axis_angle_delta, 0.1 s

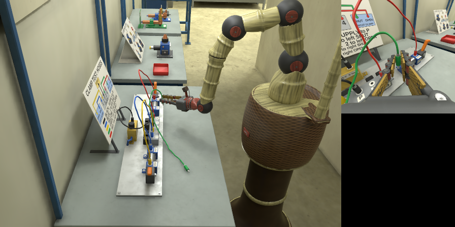R 555 -339 1008, 59 -77 -24, -80 -61 0, 14. Base. Camera 901 1121 1880, -22 -81 -54, -97 24 3

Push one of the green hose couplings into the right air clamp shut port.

position: 2.5 -3.3 -2.0; rotation: -0.81 -0.58 0.08 6.5; gripper: 0.0
base: 0.0 0.0 0.0
